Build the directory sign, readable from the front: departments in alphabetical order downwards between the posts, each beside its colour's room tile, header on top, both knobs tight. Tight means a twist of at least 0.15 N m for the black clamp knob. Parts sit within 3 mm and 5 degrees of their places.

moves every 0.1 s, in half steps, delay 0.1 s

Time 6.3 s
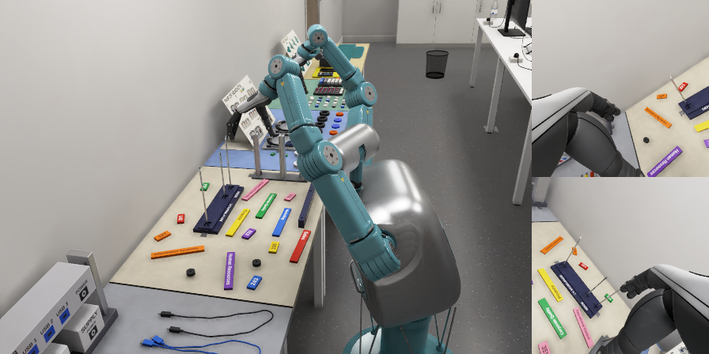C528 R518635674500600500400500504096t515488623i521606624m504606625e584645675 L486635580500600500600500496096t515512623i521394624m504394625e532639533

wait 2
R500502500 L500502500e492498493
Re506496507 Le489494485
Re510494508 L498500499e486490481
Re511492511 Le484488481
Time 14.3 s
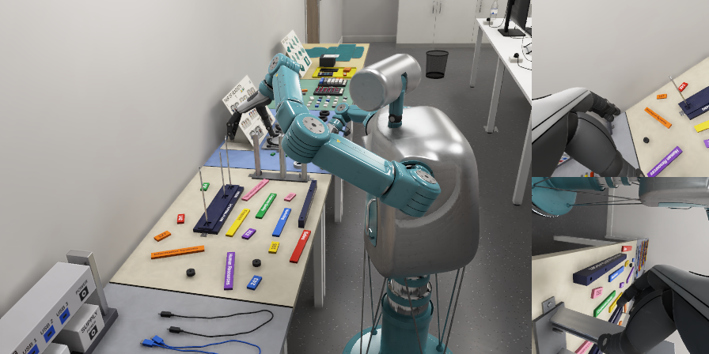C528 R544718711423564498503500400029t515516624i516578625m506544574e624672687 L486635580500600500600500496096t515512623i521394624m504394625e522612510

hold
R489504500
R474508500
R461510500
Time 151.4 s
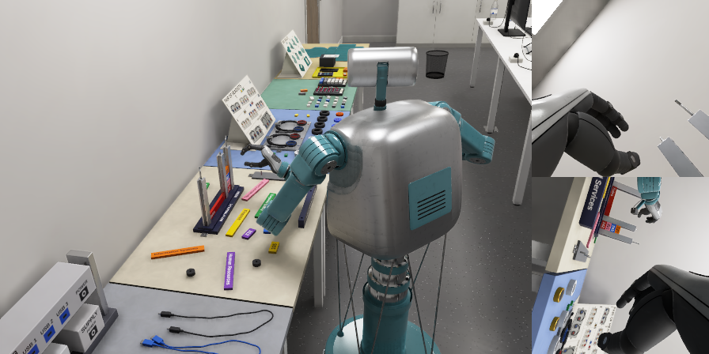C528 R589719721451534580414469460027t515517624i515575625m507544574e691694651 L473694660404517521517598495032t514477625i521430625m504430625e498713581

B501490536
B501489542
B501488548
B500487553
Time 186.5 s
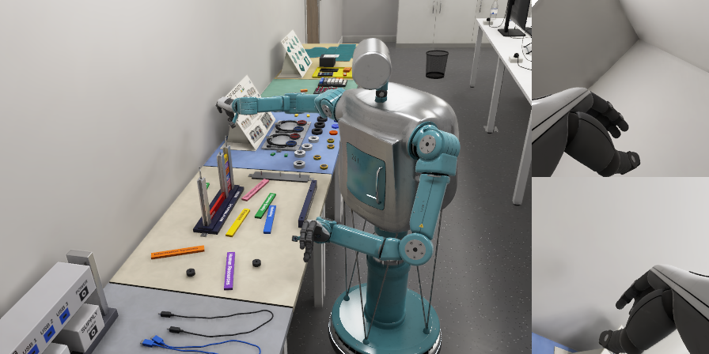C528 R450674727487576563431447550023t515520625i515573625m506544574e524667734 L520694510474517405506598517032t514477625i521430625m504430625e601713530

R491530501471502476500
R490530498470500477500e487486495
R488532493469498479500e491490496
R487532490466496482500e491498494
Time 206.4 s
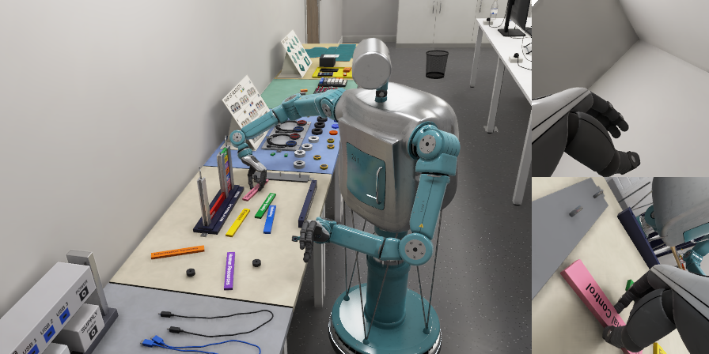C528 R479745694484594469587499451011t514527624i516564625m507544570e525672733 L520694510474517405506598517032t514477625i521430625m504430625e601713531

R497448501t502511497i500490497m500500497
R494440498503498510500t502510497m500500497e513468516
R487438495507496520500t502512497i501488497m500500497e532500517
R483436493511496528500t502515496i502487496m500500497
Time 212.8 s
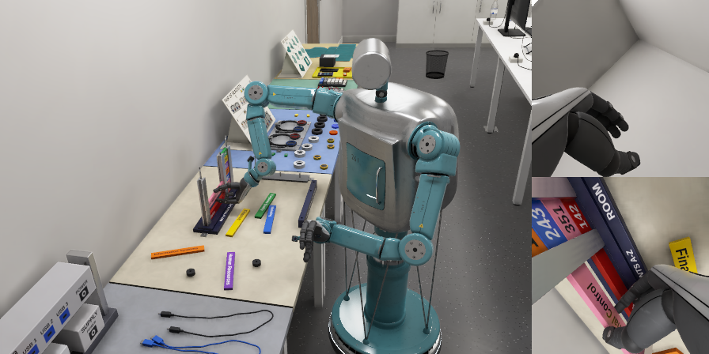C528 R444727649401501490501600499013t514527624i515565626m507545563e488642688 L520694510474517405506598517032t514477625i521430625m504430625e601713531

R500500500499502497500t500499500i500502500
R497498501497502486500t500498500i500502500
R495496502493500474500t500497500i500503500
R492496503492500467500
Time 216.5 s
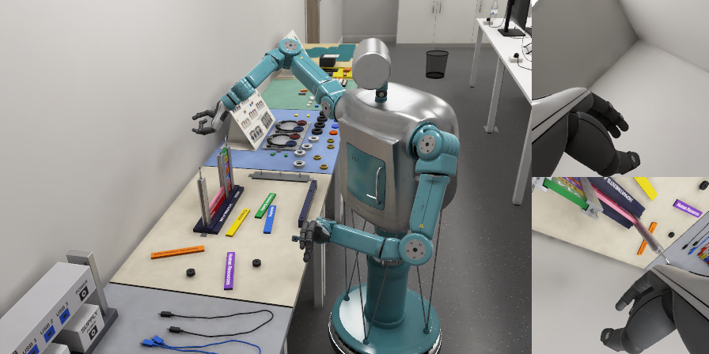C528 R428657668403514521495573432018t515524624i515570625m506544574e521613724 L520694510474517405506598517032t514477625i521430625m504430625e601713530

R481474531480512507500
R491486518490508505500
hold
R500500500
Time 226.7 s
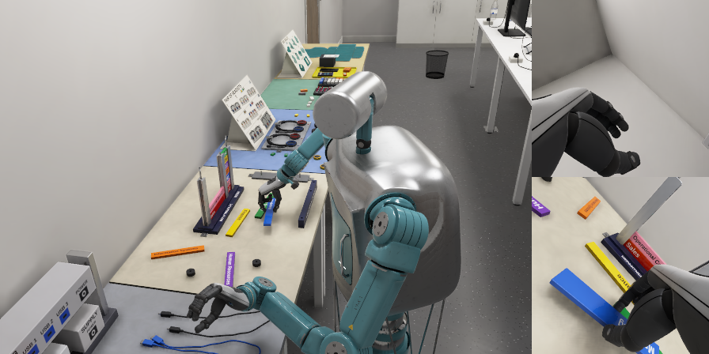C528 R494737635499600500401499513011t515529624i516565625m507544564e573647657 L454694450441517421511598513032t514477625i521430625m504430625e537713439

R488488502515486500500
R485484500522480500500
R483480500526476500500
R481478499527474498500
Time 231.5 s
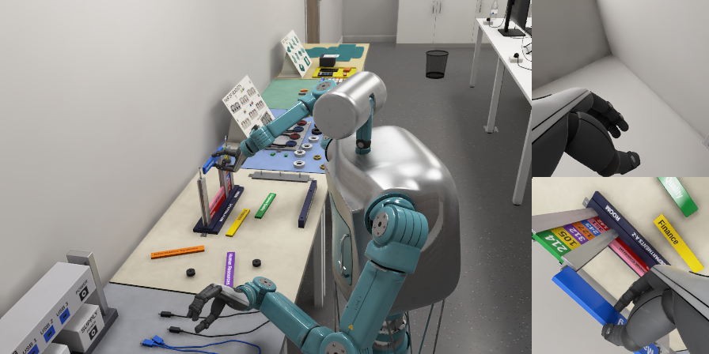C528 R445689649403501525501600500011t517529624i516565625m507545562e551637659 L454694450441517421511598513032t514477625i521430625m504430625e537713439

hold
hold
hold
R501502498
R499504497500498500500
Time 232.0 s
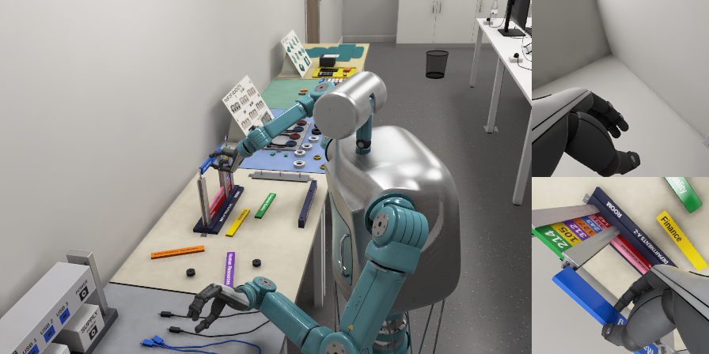C528 R444690649403501525501600500011t517529624i516565625m507545562e550638659 L454694450441517421511598513032t514477625i521430625m504430625e537713439

R500506496503496499500
R500506496
R500506496502498501500
R499508497t501517495i502481494
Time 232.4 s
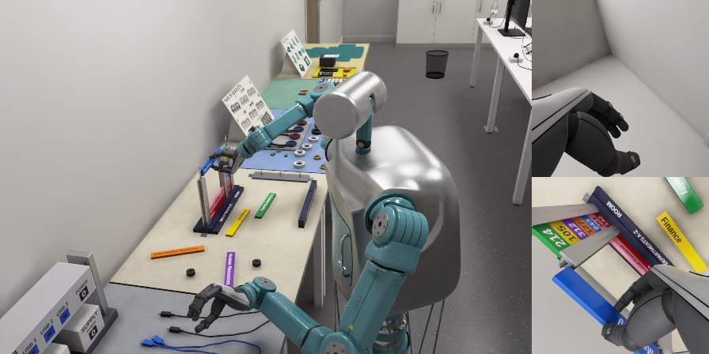C528 R444691648403501524502600501011t517529624i516565625m507545562e549638659 L454694450441517421511598513032t514477625i521430625m504430625e537713439

R500510500
R499510502
R500510500
R500510500
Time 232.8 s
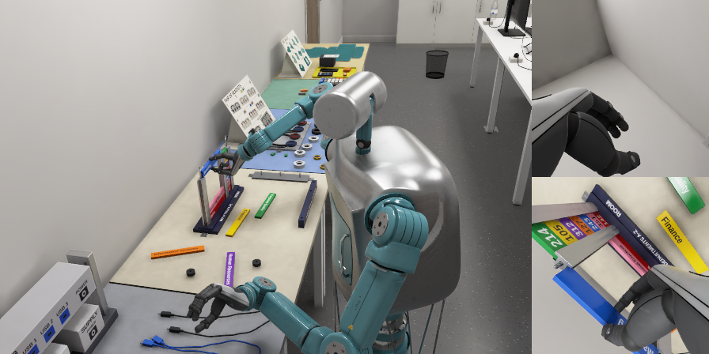C528 R443693648403501523501600501011t517529624i516565625m507545562e548639659 L454694450441517421511598513032t514477625i521430625m504430625e537713439

R500506500
hold
hold
R500520500
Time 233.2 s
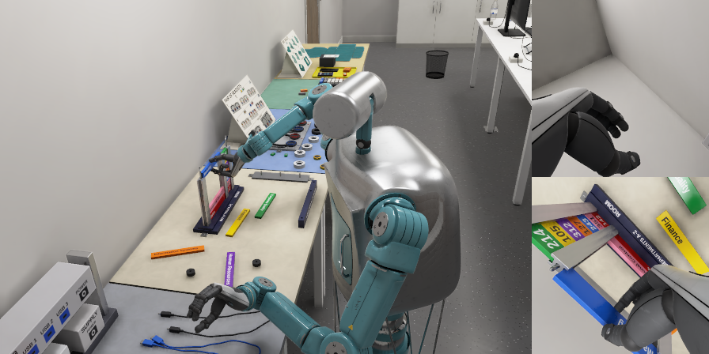C528 R443694648403501523501600501011t517529624i516565625m507545562e548640659 L454694450441517421511598513032t514477625i521430625m504430625e537713439

R500540500
R500558500
R500568500
R501574498
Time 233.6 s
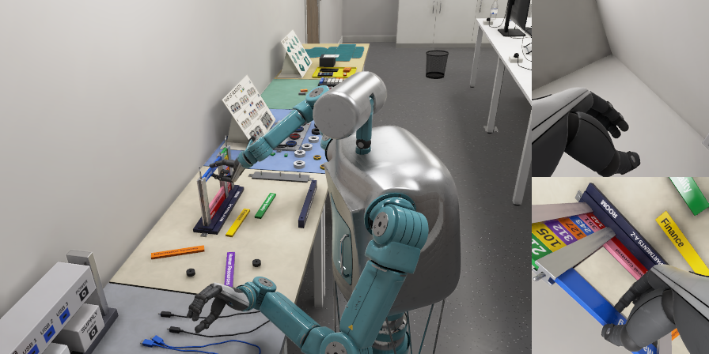C528 R443701648403501523501600501011t517529624i516565625m507545562e546643659 L454694450441517421511598513032t514477625i521430625m504430625e537713439

R500572500t500518495
R500562500
R500548500
R503528499
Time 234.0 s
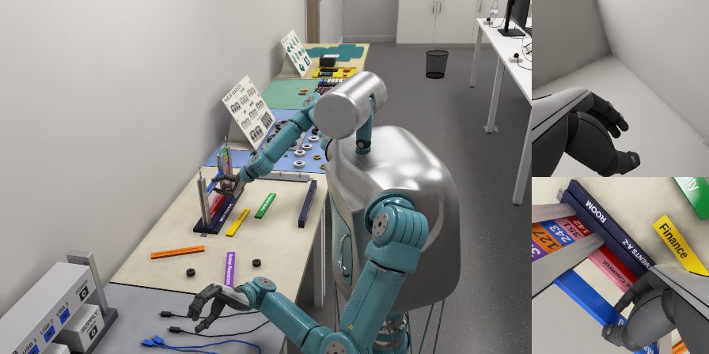C528 R443716648403501523501600501011t516529624i516565625m507545562e540649659 L454694450441517421511598513032t514477625i521430625m504430625e537713439

hold
R500500500
hold
Rt501514496i502486496
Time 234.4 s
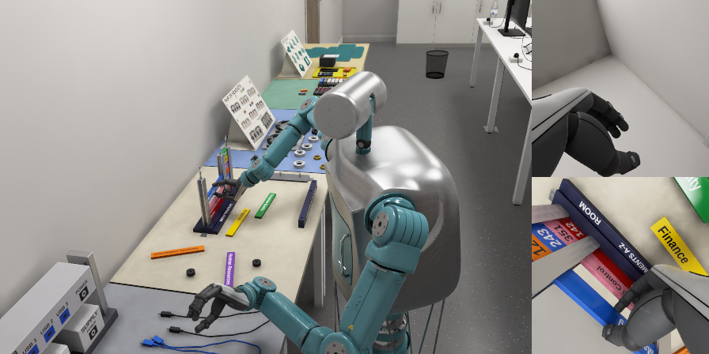C528 R443720648403501523501600501011t516529624i516565625m507545562e539651658 L454694450441517421511598513032t514477625i521430625m504430625e537713439

R500500500t500505499i500495499
R500502500t500499500i500501500
Rt500499500i500501500
R500502500t500498500i500501500
R504504500t500498500i500501500
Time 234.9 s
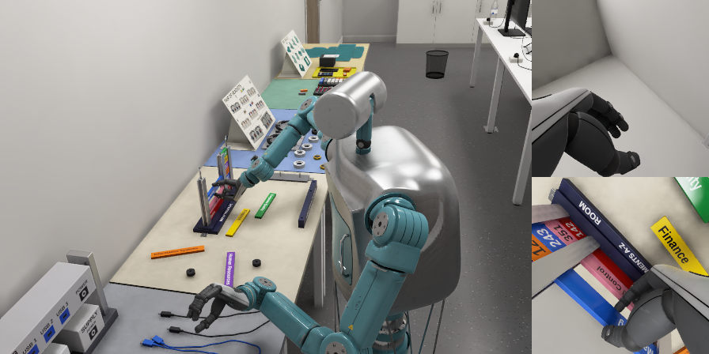C528 R443720648403501523501600501014t516527624i515568625m507545562e539651658 L454694450441517421511598513032t514477625i521430625m504430625e537713439

R507506498t500497500i500502500
R508508497t500498500
R510508497i501501499
R510508497i501500499
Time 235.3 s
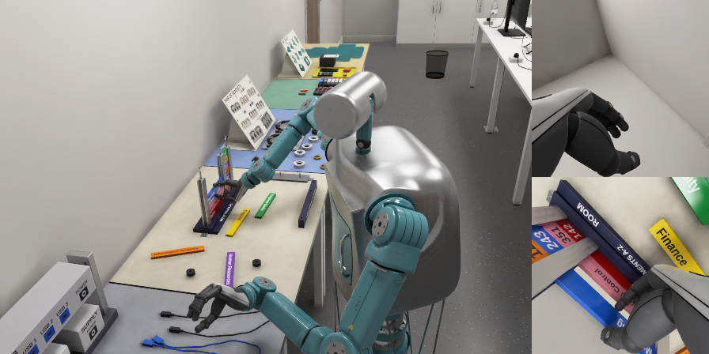C528 R444721648403501523501600501018t515525624i515570626m507545562e539651658 L454694450441517421511598513032t514477625i521430625m504430625e537713439

R512506498
R528502494t500499500i500499500m500500501
R547498489m500499505
R558496484i499500501m500499508
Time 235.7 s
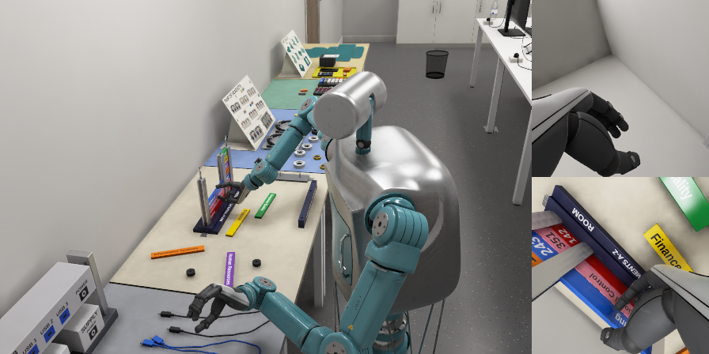C528 R448723647403501523501600501018t515524624i516570625m507545562e540650658 L454694450441517421511598513032t514477625i521430625m504430625e537713439

R553496485m500498508
R532498491m500500506
R512498498m500499503
R502500501m500500502
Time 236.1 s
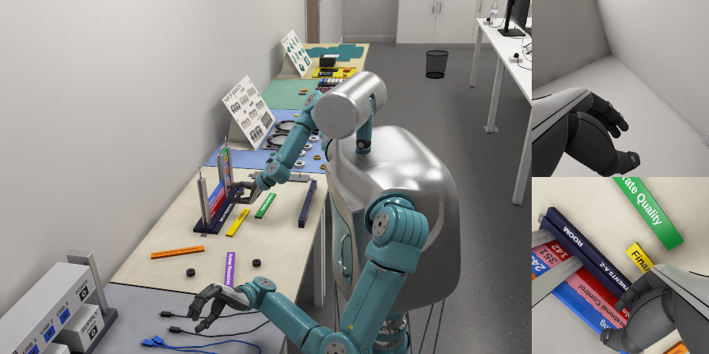C528 R458722644403501523501600501018t515524624i515570626m507543571e544646659 L454694450441517421511598513032t514477625i521430625m504430625e537713439

Rm500500502
Rt500497500i500502500
R500502494495506502500t500496500i500503500
R503504488487514506500t500497500
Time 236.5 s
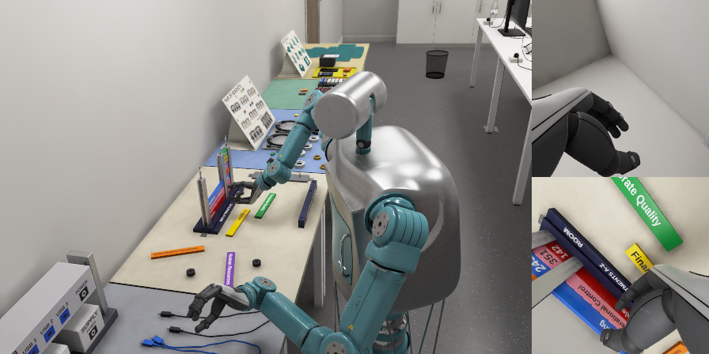C528 R458722644403501524501600501020t515522624i515571626m507543574e544646659 L454694450441517421511598513032t514477625i521430625m504430625e537713439

R504504484481522510500
R503506482480528513500
R502506479478530513500
R502506477477530515500
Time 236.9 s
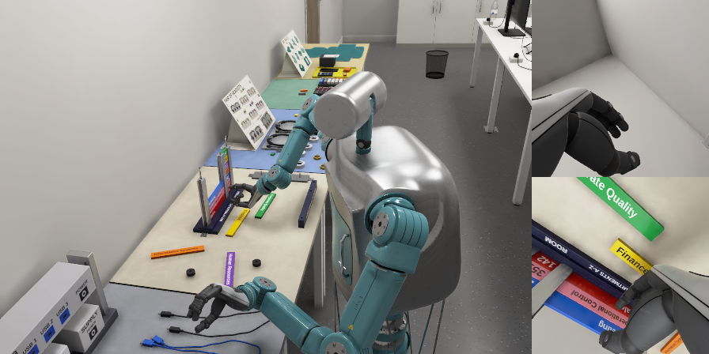C528 R459723641408498540492599488023t515521624i515573626m507543574e541650659 L454694450441517421511598513032t514477625i521430625m504430625e537713439

R502504479477528515500
R501504481477528515500
R499504480477528515500
R497504480477528515500
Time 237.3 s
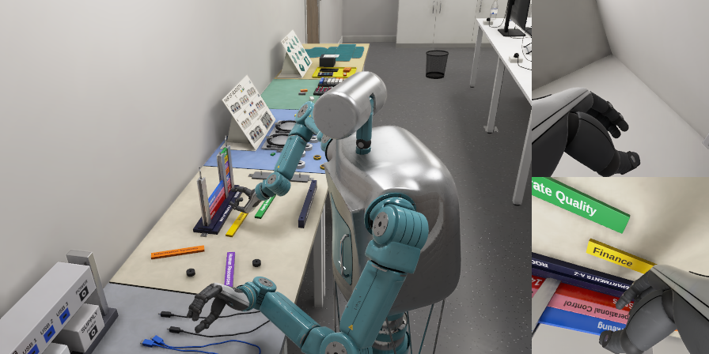C528 R460724638419497559478594474023t515520624i515573626m507543574e537656658 L454694450441517421511598513032t514477625i521430625m504430625e537713439

R497504480476528516500
R497504481476528516500
R495504481476528516500e474522490
R495504481476526516500e471520486
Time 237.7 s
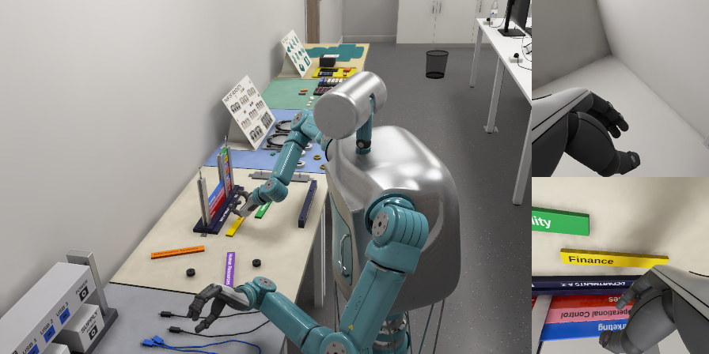C528 R460725634433501575461585465023t515520624i515573626m507543574e532662655 L454694450441517421511598513032t514477625i521430625m504430625e537713439

R493504480476526516500
R494504483475528514500
R492502482476528516500
R492504482476526516500
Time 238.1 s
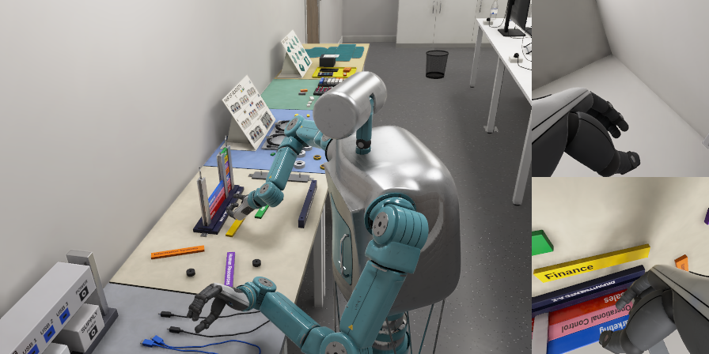C528 R459726631449508586444572460023t515520624i515573626m507543574e526667653 L454694450441517421511598513032t514477625i521430625m504430625e537713439

R490504481476526516500
R490502481476526516500
R490502483476526516500
R488502482476526516500
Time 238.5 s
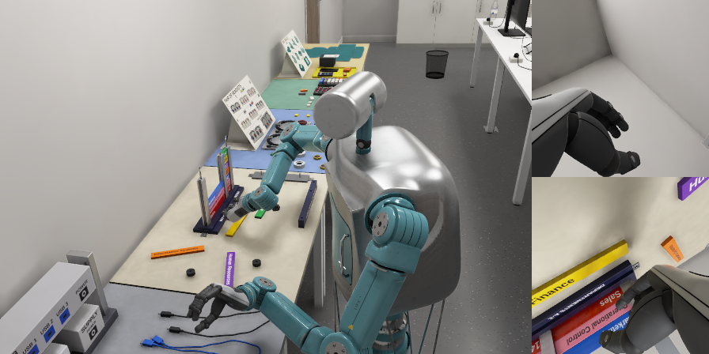C528 R458727627465519592428557461023t515520624i515573626m507543574e522671649 L454694450441517421511598513032t514477625i521430625m504430625e537713439

R488502482476526516500
R488502482477526519500
R487502484477528519500
R485502483476528516500
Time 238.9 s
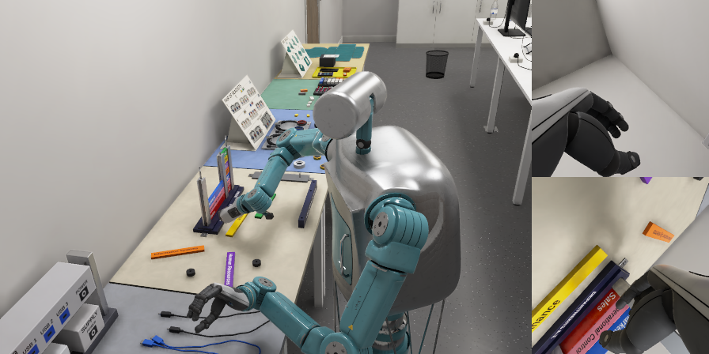C528 R456728623480531593414541468023t515520624i515573626m507543574e518676646 L454694450441517421511598513032t514477625i521430625m504430625e537713439

R483502483476526516500
R485502483480524518500
R491502490487516510500
hold
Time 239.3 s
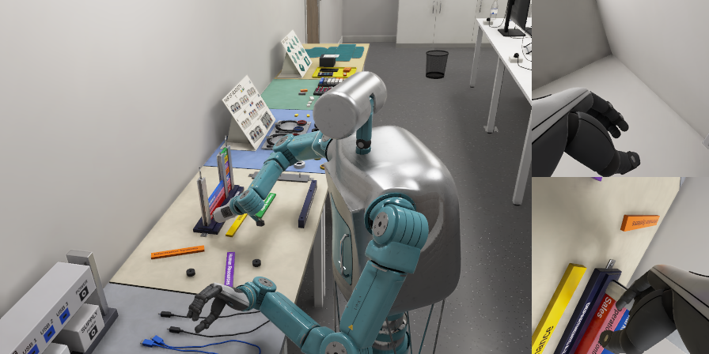C528 R453729620493544589405526480023t515520624i515573626m507543574e515680642 L454694450441517421511598513032t514477625i521430625m504430625e537713439

hold
hold
R494500493491510507500
R486502486481522516500
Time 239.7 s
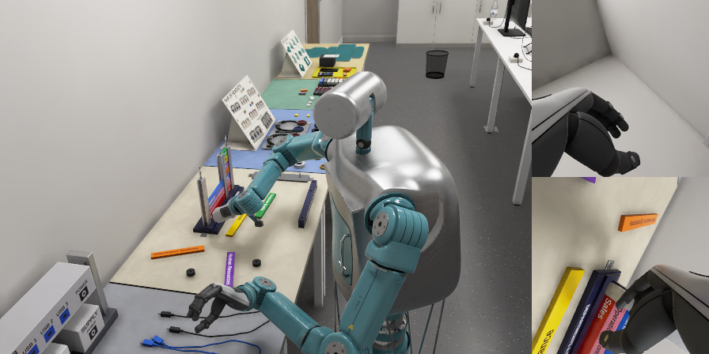C528 R453729619494546589405525481023t515520624i515573626m507543574e514680641 L454694450441517421511598513032t514477625i521430625m504430625e537713439

R481502484477528519500
R481502484478528517500
R481502484478528517500
R481502484478528517500
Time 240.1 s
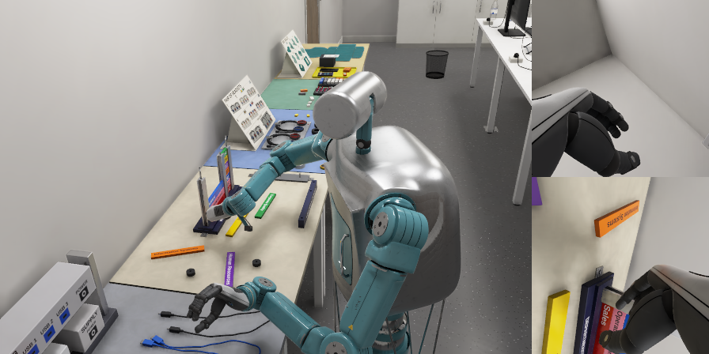C528 R450730616505560580401510498023t515520624i515573626m507543574e512684637 L454694450441517421511598513032t514477625i521430625m504430625e537713439

R479502483480528518500
R479502483480528518500
R477502482480528518500e484510476
R477502482480528518500
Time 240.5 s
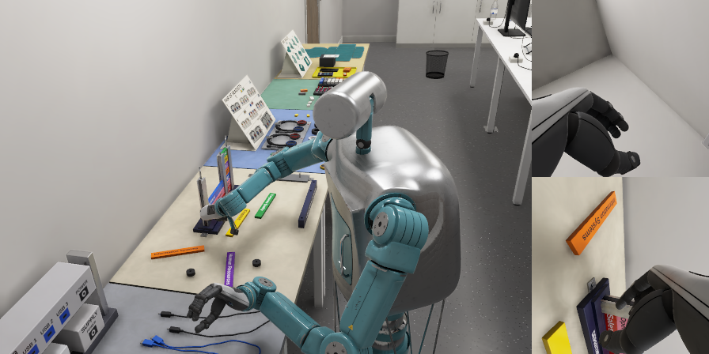C528 R446731611512572568402499519023t515520624i515573626m507543574e509687632 L454694450441517421511598513032t514477625i521430625m504430625e537713439

R476502484480528518500
R476504484480528518500
R474504483481530516500
R473504481481530516500
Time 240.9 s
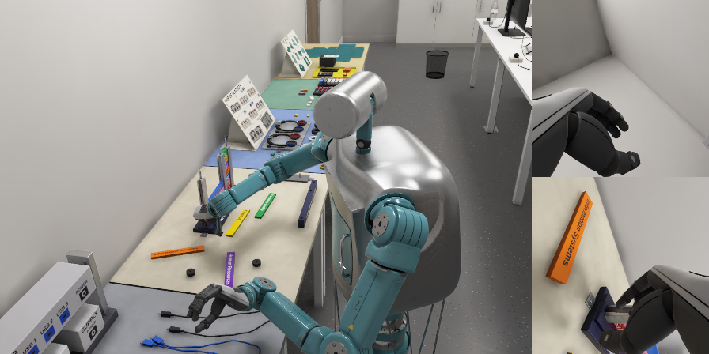C528 R440732607515583553409491540023t515520624i515573626m507543574e505690627 L454694450441517421511598513032t514477625i521430625m504430625e537713439

R473504481481530516500
R472504483481530516500
R471504482483530517500
R469504481483532517500
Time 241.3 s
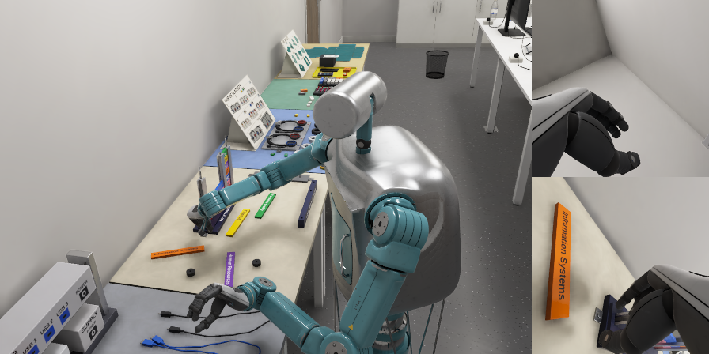C528 R435733603515591537422488561023t515520624i515573626m507543574e502693619 L454694450441517421511598513032t514477625i521430625m504430625e537713439

R469504481483532515500
R467504480483532515500
R467504480485532516500
R465504480485534516500
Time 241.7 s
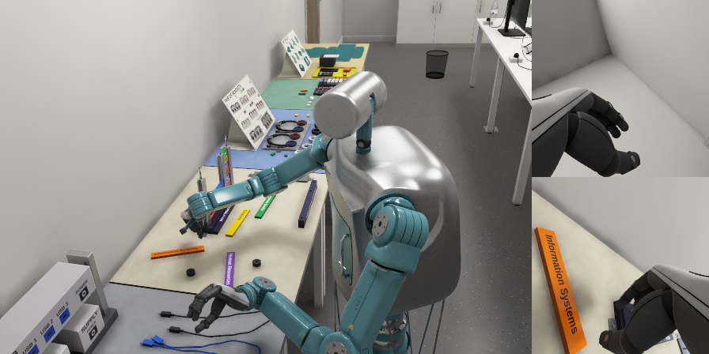C528 R428734598512597522440489579023t515520624i515573626m507543574e498694610 L454694450441517421511598513032t514477625i521430625m504430625e537713439

R463504479486534514500
R461504478486534514500
R461506478486534514500
R461506478487534512500
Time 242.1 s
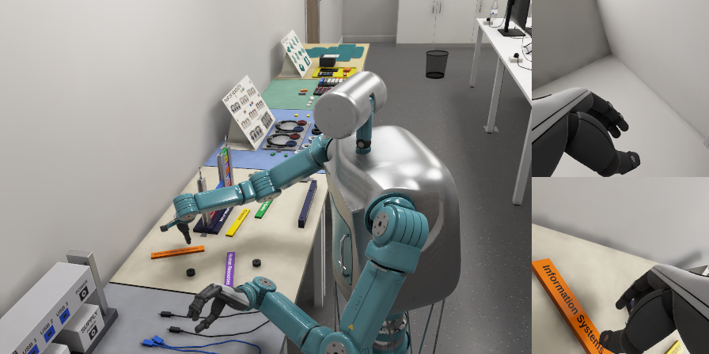C528 R419735593506599509463494593023t515520624i515573626m507543574e492692599 L454694450441517421511598513032t514477625i521430625m504430625e537713439

R465504480490528509500
R472504485493522508500
R486502492496512505500
hold
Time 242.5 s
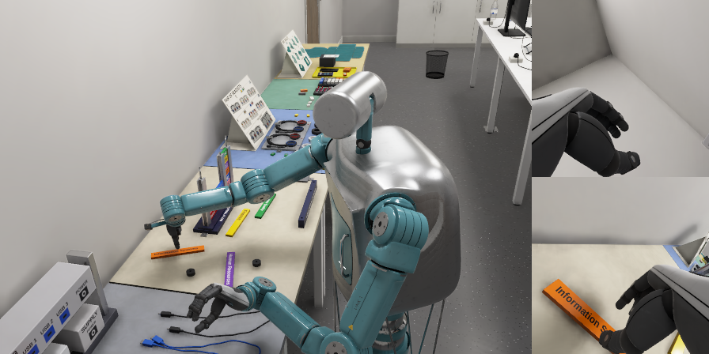C528 R412736589501600501482499598023t515520624i515573626m507543574e487686587 L454694450441517421511598513032t514477625i521430625m504430625e537713439

R500500500
R500500500502500501500
hold
R500502500
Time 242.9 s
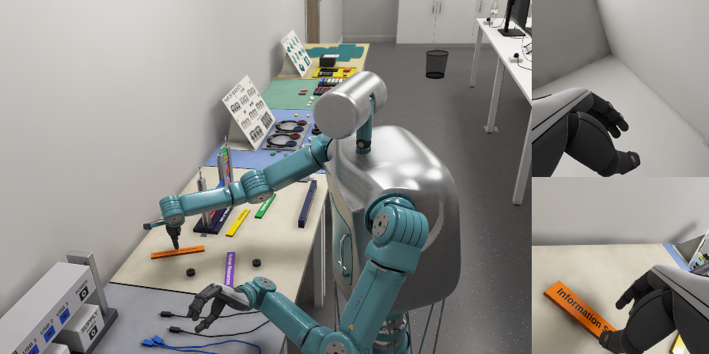C528 R412736589500600501483499599023t515520624i515573626m507543574e486685586 L454694450441517421511598513032t514477625i521430625m504430625e537713439

R499510502
R500520500
R500530500
R500538500499502502500
